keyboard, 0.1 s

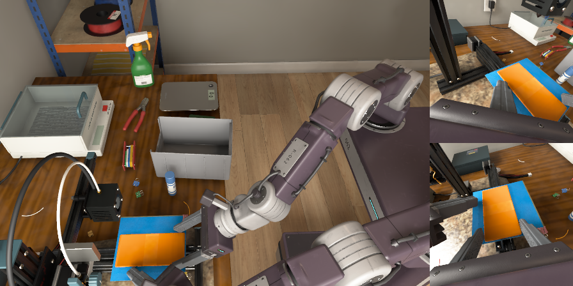R -78 738 336, -71 70 -3, -4 0 100, 79. L -173 738 267, -62 56 55, 66 0 75, 0. Camera 849, 0 75 67, 100 -1 0

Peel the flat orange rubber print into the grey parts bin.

R> r1 x13
